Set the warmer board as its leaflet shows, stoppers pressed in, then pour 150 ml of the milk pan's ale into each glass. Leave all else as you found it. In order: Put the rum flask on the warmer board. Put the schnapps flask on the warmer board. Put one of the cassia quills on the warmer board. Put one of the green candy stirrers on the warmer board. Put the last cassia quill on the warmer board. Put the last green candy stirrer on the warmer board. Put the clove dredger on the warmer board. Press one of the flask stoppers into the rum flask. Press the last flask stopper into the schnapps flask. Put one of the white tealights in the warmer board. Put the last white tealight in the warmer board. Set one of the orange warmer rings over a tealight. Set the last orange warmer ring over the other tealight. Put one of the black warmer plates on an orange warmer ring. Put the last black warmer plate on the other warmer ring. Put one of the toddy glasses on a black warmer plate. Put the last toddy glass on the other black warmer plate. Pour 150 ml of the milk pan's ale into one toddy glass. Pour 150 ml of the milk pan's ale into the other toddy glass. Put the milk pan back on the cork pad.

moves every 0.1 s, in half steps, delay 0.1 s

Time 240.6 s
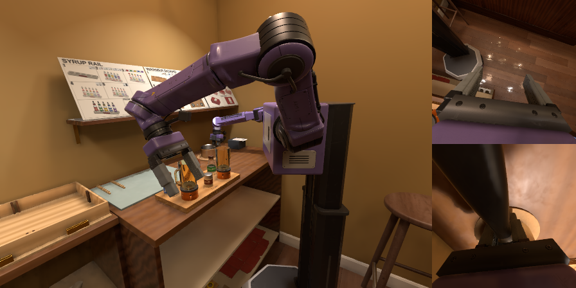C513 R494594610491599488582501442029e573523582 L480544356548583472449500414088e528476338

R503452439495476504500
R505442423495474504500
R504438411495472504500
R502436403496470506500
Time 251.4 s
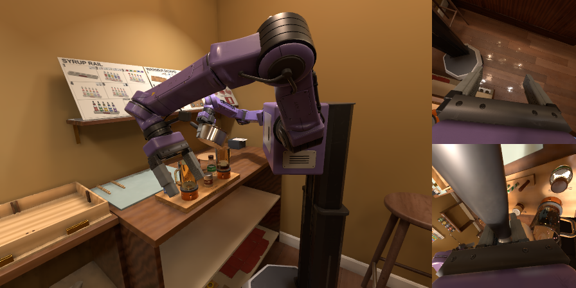C513 R477543488473581448561556556028e544526576 L480545356548583472449500414088e528476338

R502496499497500499500
Re500510500
R503496501496500500500
hold
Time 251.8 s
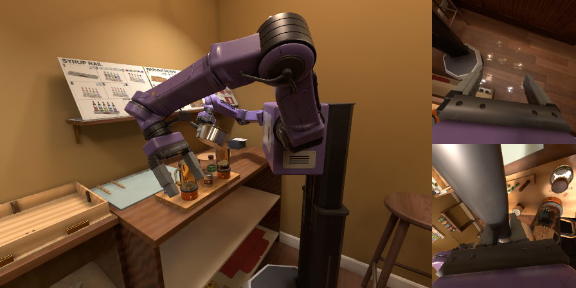C513 R477543488473581447561556556028e544527576 L480545356548583472449500414088e528476338

R503494501
hold
R504494498497500499500
hold
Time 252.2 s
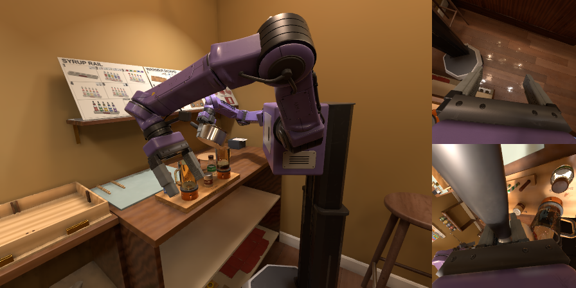C513 R477543488473580447561557555028e545528576 L480545356548583472449500414088e528476338

R502496499
R502496499497500499500
R502494499496500500500
hold
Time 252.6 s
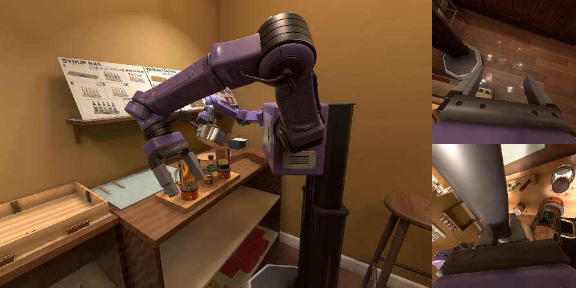C513 R477543487472580447560558555028e545528576 L480545356548583472449500414088e528476338

hold
R503496501497500499500
hold
R500496500497500499500
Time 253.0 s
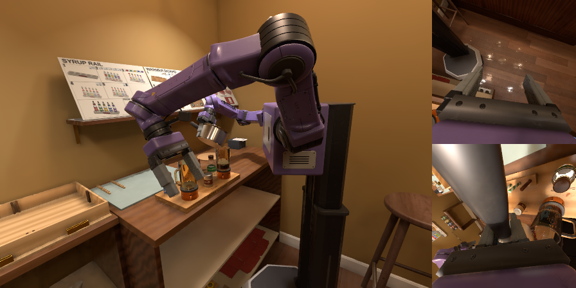C513 R477543487472579446560559554028e546528576 L480545356548583472449500414088e528476338

hold
R502494499496500500500
Re509492505
hold
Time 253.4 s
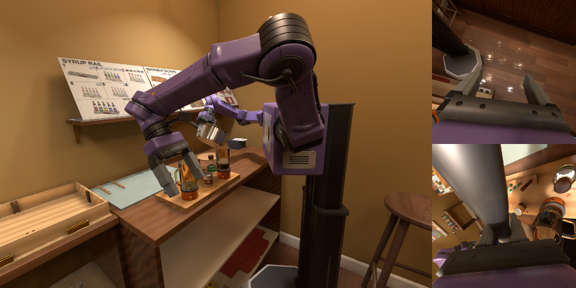C513 R477543487471579445559560554028e546528576 L480545356548583472449500414088e528476338

hold
R502496499497500499500e506490504
hold
hold
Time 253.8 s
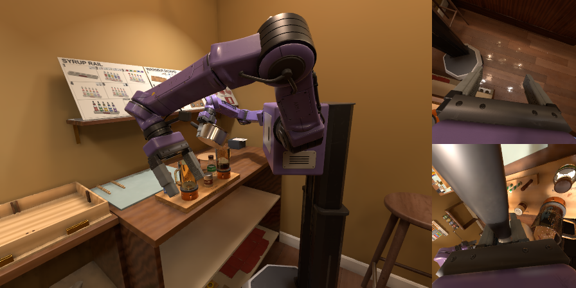C513 R477543487470578445559560554028e547527577 L480544356548583472449500414088e528476338

R503494501497500499500
hold
R503494501496500500500
hold
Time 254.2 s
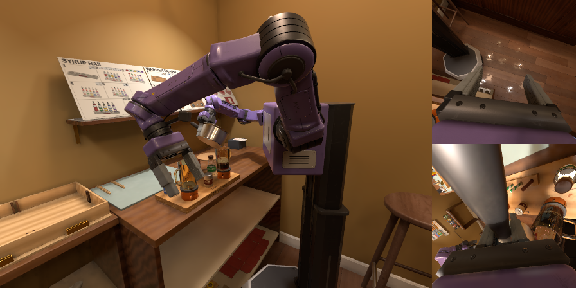C513 R477542487470578445559561553028e547526577 L480545356548583472449500414088e528476338

R502496499
R502496499497500499500
hold
R502496499497500499500
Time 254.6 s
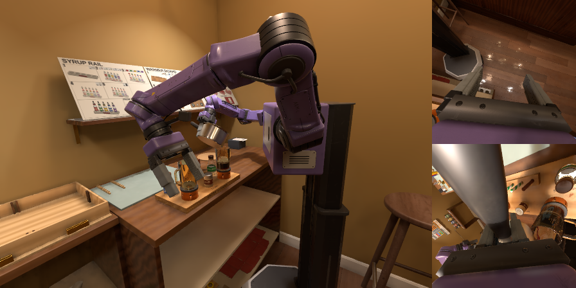C513 R477542487469577444559562553028e548526577 L480545356548583472449500414088e528476338

R502494499496500500500
hold
hold
R502496499497500499500
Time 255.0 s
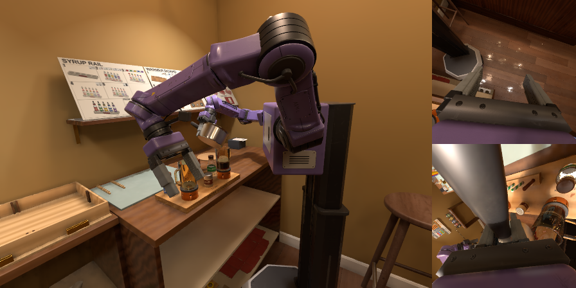C513 R477542487469576443558563552028e548526577 L480545356548583472449500414088e528476338

hold
R502496499498500501500
R500494500496500502500
hold
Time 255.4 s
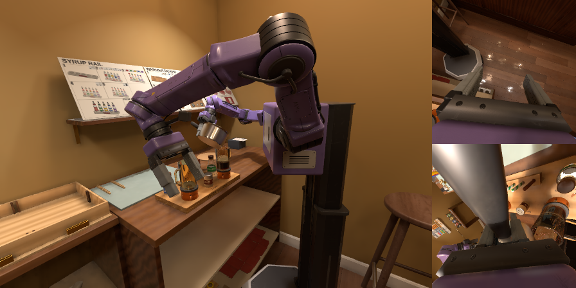C513 R477542487468576443557563552028e549526577 L480545356548583472449500414088e528476338

hold
R502496499
R502496499497500499500
hold
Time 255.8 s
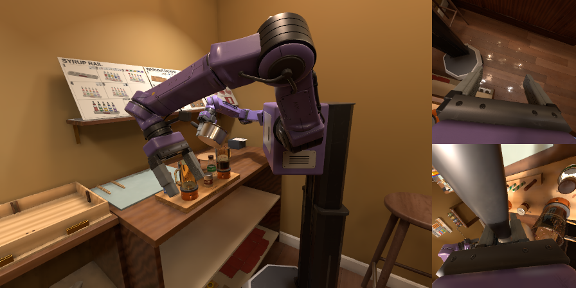C513 R477542487468575442557564552028e549526578 L480545356548583472449500414088e528476338

R502496499496500500500
hold
hold
hold
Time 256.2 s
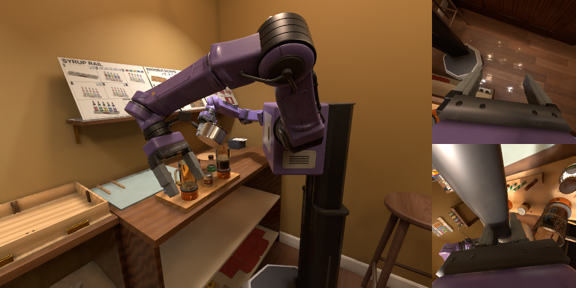C513 R477542487467574442556565551028e550526578 L480545356548583472449500414088e528476338

R503498501500500496500
R503504503509500487500
R506510504519500478500
R506514504523500472500
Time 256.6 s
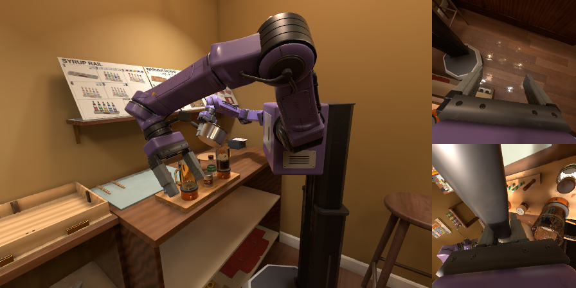C513 R477542488470577444559561553028e549526577 L480544356548583472449500414088e528476338

R505514502523500472500
R503508501517500479500
hold
R503498501
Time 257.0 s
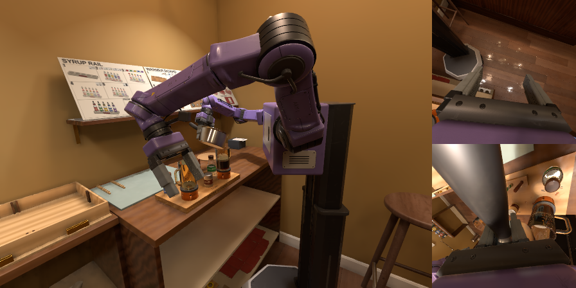C513 R477545488481587455566546560028e540524574 L480545356548583472449500414088e528476338

hold
hold
hold
hold
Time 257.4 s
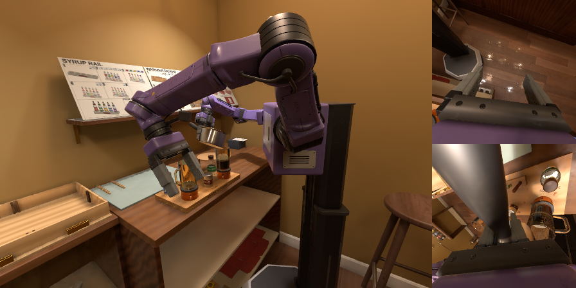C513 R478545488481588455566545560028e539523573 L480544356548583472449500414088e528476338

hold
hold
hold
hold
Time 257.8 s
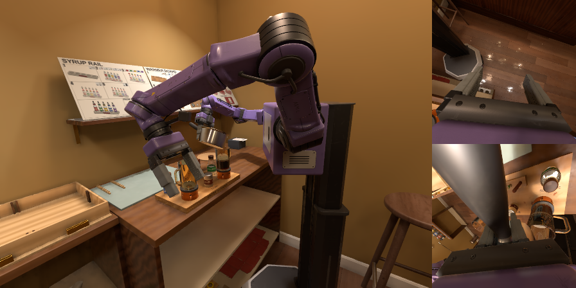C513 R478545488481588455566545560028e539523573 L480545356548583472449500414088e528476338

hold
hold
hold
R498496496498502496500
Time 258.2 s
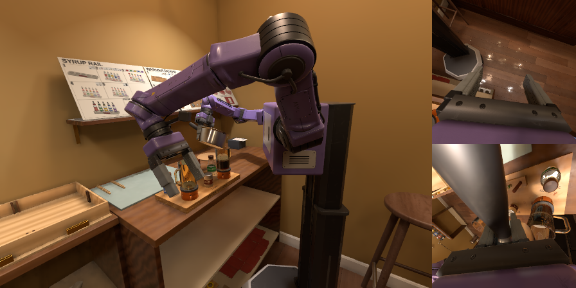C513 R478545488481588455566545560028e539523573 L480545356548583472449500414088e528476338

R497494493498504496500
R492494486500510496500
R486492480499514494500
R479492472500520491500
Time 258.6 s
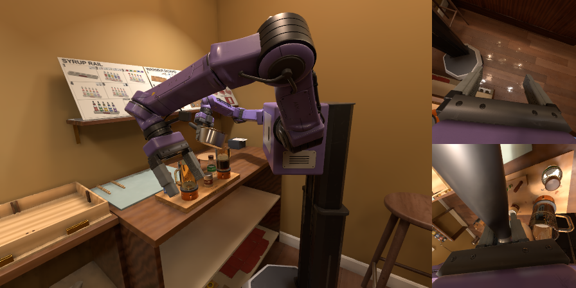C513 R476545487481588456569544558028e538523573 L480545356548583472449500414088e528476338

R474490468501526488500e454490470
R470490463503530488500e445490461
R468492458503534488500e446482458
R467492456502534486500e448480458
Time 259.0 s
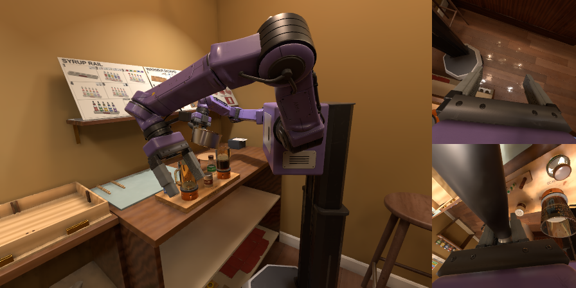C513 R472544481480590461579538547028e530521568 L480545356548583472449500414088e528476338

R467494456502536486500
R467494456502536486500
R467496456501536488500
R467498456501536488500
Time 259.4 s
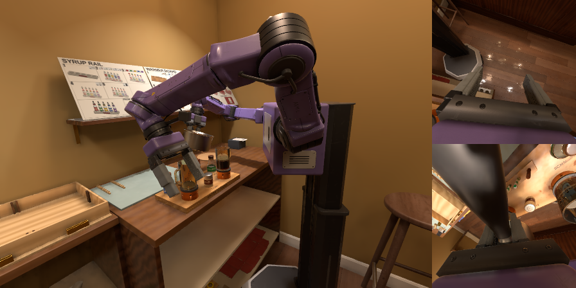C513 R465544474479593469590531530028e521517560 L480545356548583472449500414088e528476338

R467500456501536488500
R467502456501536487500
R467502456501536487500e462482440
R469502457500534489500
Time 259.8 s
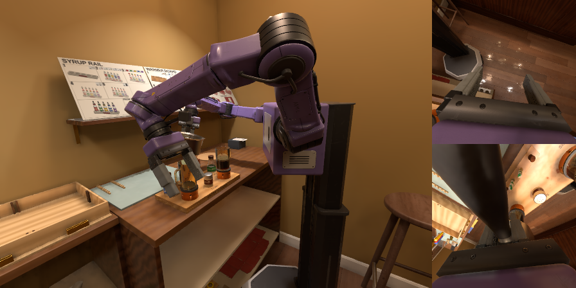C513 R459545466480595475597523510028e514512551 L480545356548583472449500414088e528476338

R471504460500532491500
R476504467499526494500
R481504473499522494500
R486502480498514496500
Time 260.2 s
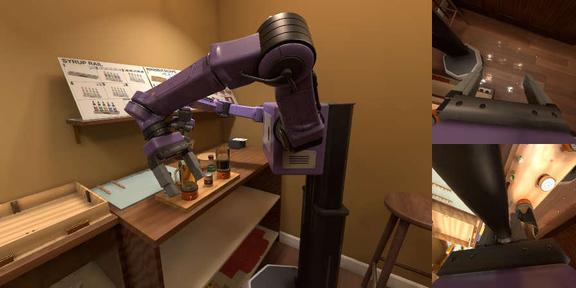C513 R454546460481596481598518492028e509509542 L480545356548583472449500414088e528476338

R492500486497510497500
R497498493
hold
hold
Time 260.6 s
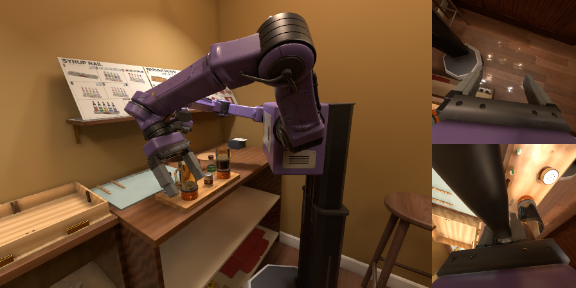C513 R453547457482597482598516487028e507508538 L480545356548583472449500414088e528476338

R500494500499500507500
R497492499499502513500
R496490500500502524500
R494488501501502530500e508502518
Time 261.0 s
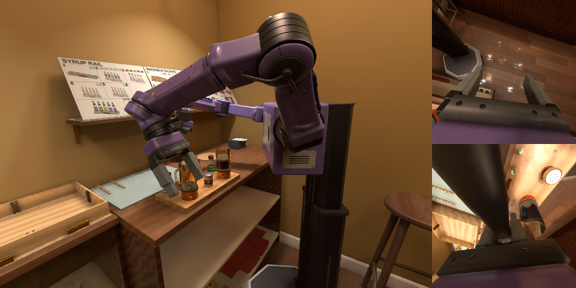C513 R452547457477596483597521486028e507508538 L480545356548583472449500414088e528476338

R494486501500500535500e509504520
R494484501501498537500e508504518
R496482500501498537500e508504518
R498482501501498537500
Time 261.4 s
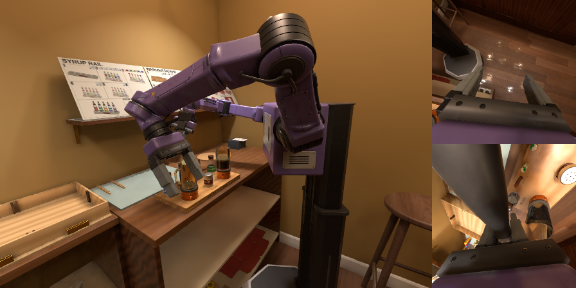C513 R451545458458589485591540486028e509508541 L480545356548583472449500414088e528476338

R500482500502500534500
R498482501502500530500
R500484500501500522500
R500488500498500516500
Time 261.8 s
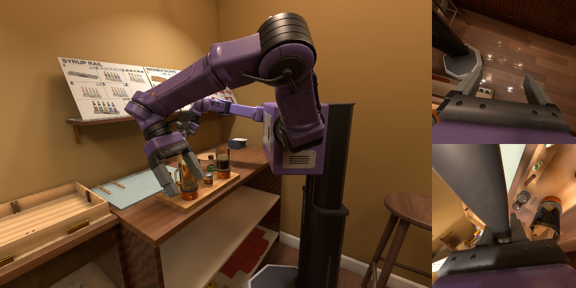C513 R450543458442580487581557488028e510508543 L480545356548583472449500414088e528476338

R500490500499500512500
R500492500500500509500
R500492500499500507500
R500492500498500505500
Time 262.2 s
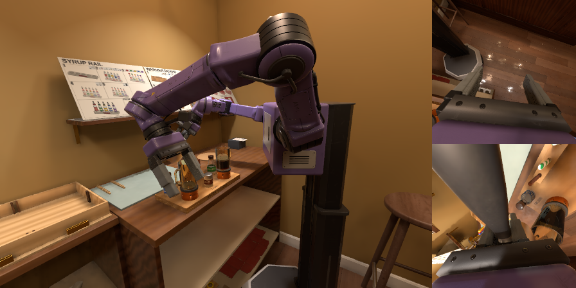C513 R450542458436576488577563488028e511507544 L480545356548583472449500414088e528476338

R500492500498500505500
hold
R503496501497500503500
hold
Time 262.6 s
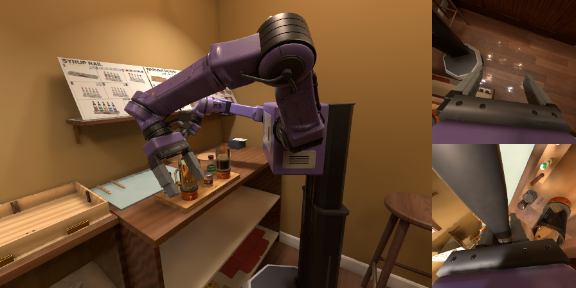C513 R449542458434575488576565489028e511507544 L480545356548583472449500414088e528476338

R502496499497500503500
hold
hold
hold
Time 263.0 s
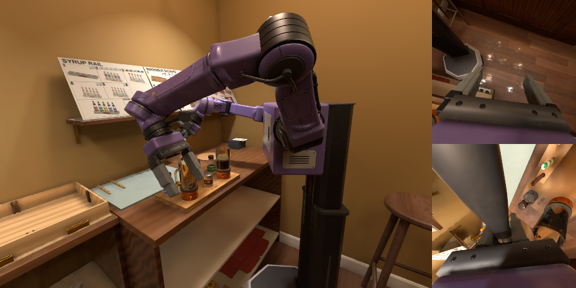C513 R449542458433574488575566489028e511507544 L480545356548583472449500414088e528476338

R500496500497500503500
hold
hold
R503496501499500503500
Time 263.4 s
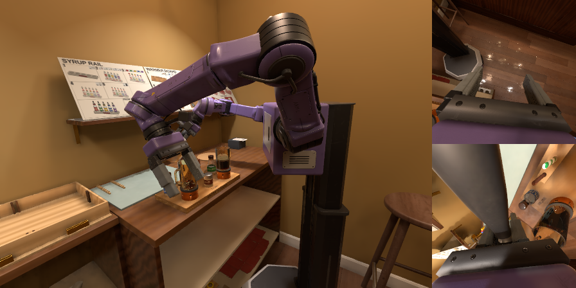C513 R449542458432573488574567489028e511507544 L480545356548583472449500414088e528476338

hold
R502496499497500503500
R500498500e499512503
R500498500497500503500
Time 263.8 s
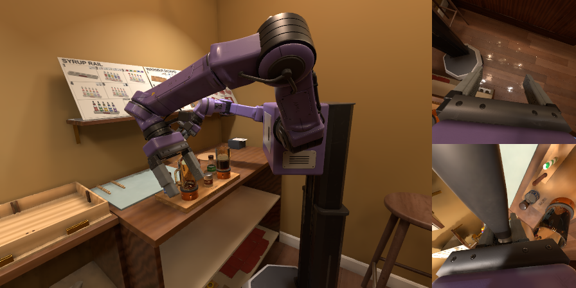C513 R449542458432572489573568489028e511507544 L480545356548583472449500414088e528476338

hold
hold
hold
hold
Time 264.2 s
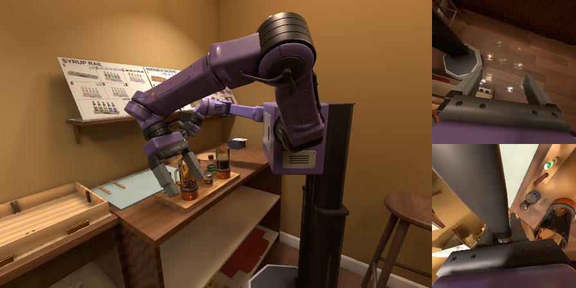C513 R449542458431571489572568489028e511508545 L480545356548583472449500414088e528476338

hold
hold
R503496501
hold
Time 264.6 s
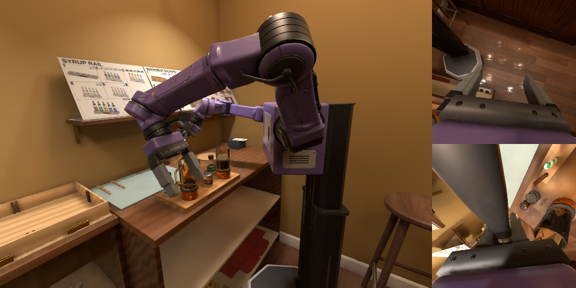C513 R449542458431571489572568489028e511508545 L480545356548583472449500414088e528476338

hold
hold
hold
R502498499499500503500
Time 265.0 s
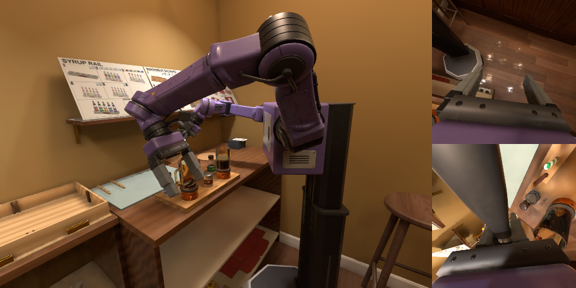C513 R449542458431571489572568489028e511508545 L480545356548583472449500414088e528476338

hold
R502498499497500503500
R502496499497500503500
hold
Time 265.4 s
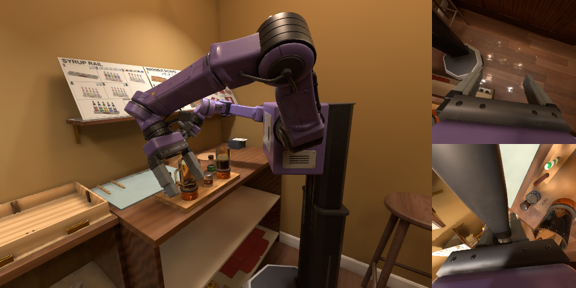C513 R449542458430570489571569489028e511508545 L480545356548583472449500414088e528476338

R501498502497500503500
hold
R502498499497500503500
R502498499499500503500
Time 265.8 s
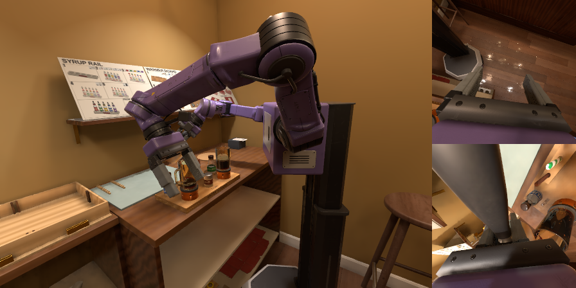C513 R448542458429569489570570489028e511509545 L480545356548583472449500414088e528476338

R502498499499500503500
R502496499499500503500
R502496499497500503500
R500496500498500505500
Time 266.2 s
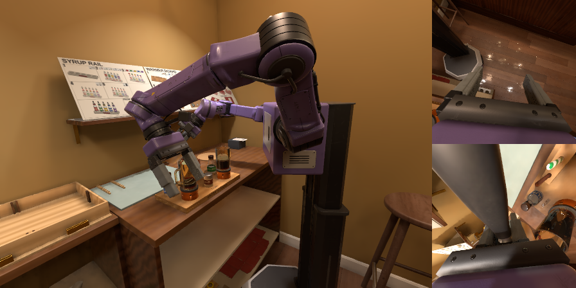C513 R448542458428568489569571489028e511509545 L480545356548583472449500414088e528476338

hold
hold
R502498499497498503500
hold
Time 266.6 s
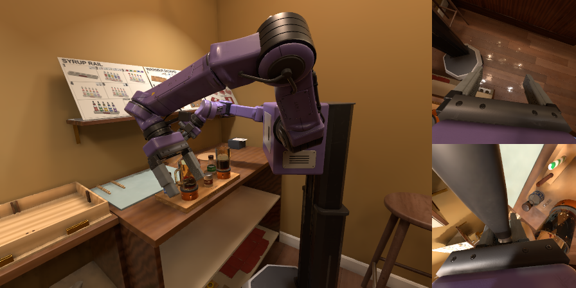C513 R448543458427567489568573489028e511509545 L480545356548583472449500414088e528476338

R503498501498500505500
hold
R503496501500500504500
R502496499
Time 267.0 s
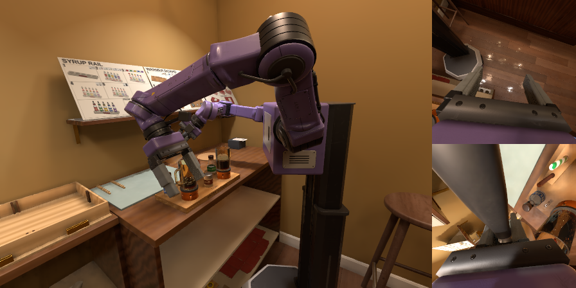C513 R448543458425565489566574490028e511509545 L480545356548583472449500414088e528476338

R502496499497500503500
R502496499497500503500
R502498499498500505500
hold
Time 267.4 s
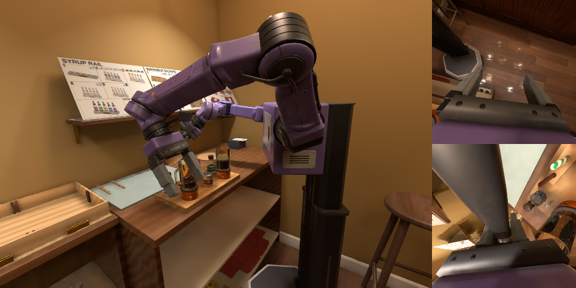C513 R448543458424564489565575490028e511509545 L480545356548583472449500414088e528476338

R502498499498500505500
hold
R503496501498500505500
hold
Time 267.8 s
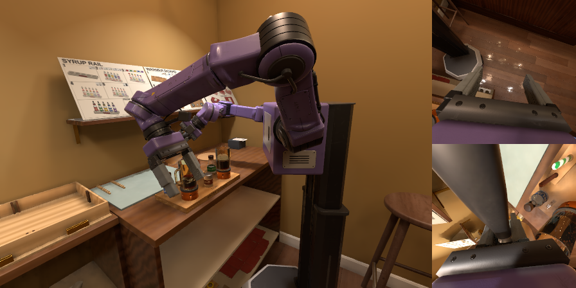C513 R448543458422562489563577490028e511510545 L480545356548583472449500414088e528476338

R503496501500500504500
hold
R502496499498500505500
hold
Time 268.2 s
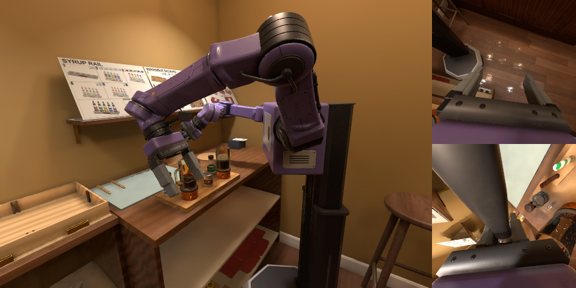C513 R448543458421561490561578491028e511510545 L480545356548583472449500414088e528476338

R502496499498500505500
hold
R504496500500500504500
R504496500498500505500
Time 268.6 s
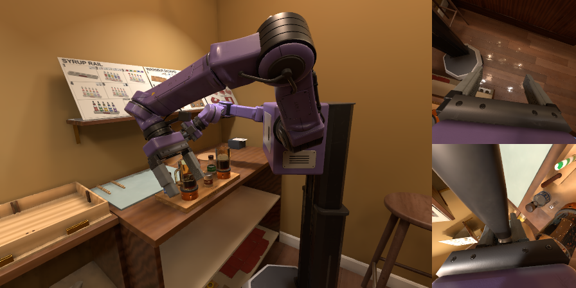C513 R448543458420559490559580491028e511510545 L480545356548583472449500414088e528476338

R502496499498500505500
R502496499498500505500
hold
R503496501500500504500
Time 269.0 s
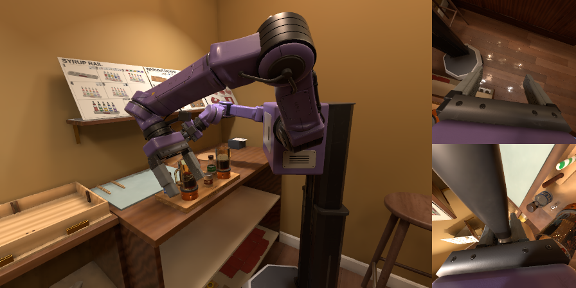C513 R448542458418556490557582491028e511510546 L480545356548583472449500414088e528476338

R503496501500500504500
R503496501498500505500
R504496500498500505500
R504496500498500505500
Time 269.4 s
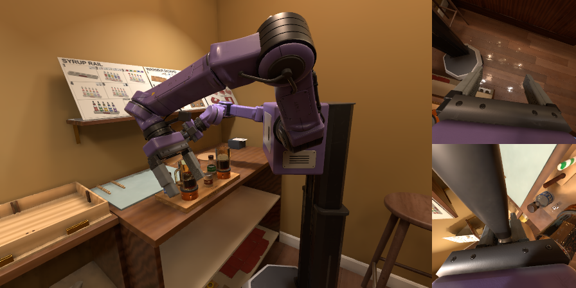C513 R448542458417554490555583491028e511510546 L480545356548583472449500414088e528476338

R502496499498500505500
R502496499498500505500
R504496498500500504500e498508496
R504496500500500504500
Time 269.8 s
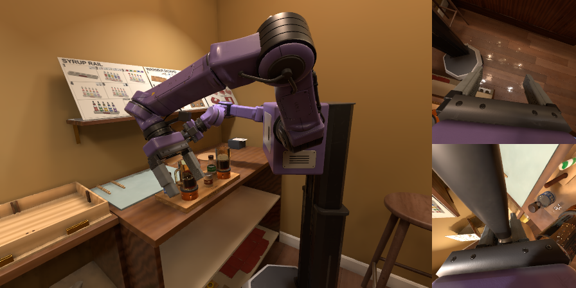C513 R448542458415552490553585491028e511510546 L480545356548583472449500414088e528476338

R504496500498500505500
R503496501499500507500
R503496501499500507500
hold
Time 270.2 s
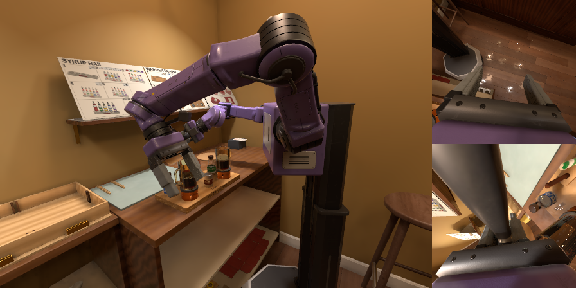C513 R449542458414550491550586492028e511511546 L480545356548583472449500414088e528476338

R504496498498500505500
hold
hold
hold
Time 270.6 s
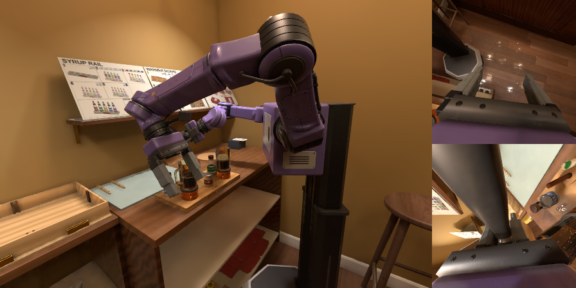C513 R449542458412547491548587492028e511512546 L480545356548583472449500414088e528476338

hold
hold
R500498500498500495500
R496502502496500482500
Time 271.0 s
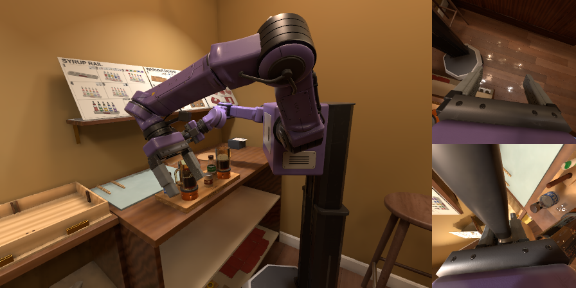C513 R449542458412547491548587492028e511512546 L480545356548583472449500414088e528476338

R495502502495500469500
R496500502494500463500
R500498500492500468500e500490496
R502496499494500481500
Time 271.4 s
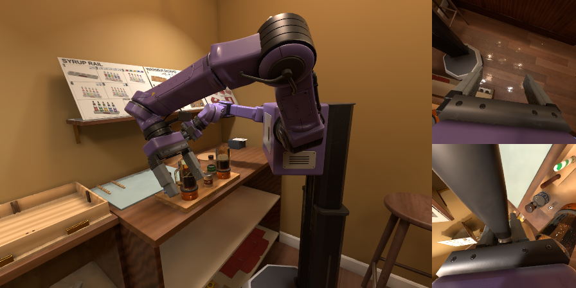C513 R448543458422562490562578491028e511510545 L480545356548583472449500414088e528476338

R504496498
hold
hold
R502496499
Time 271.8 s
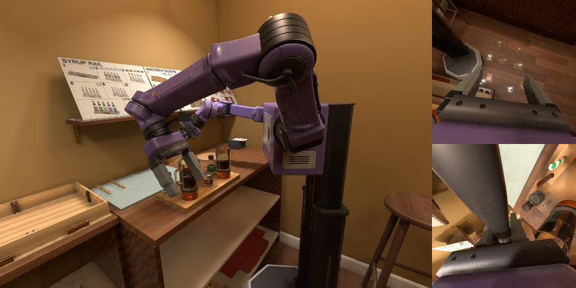C513 R448543458426566489567574490028e511509545 L480545356548583472449500414088e528476338

hold
hold
hold
hold
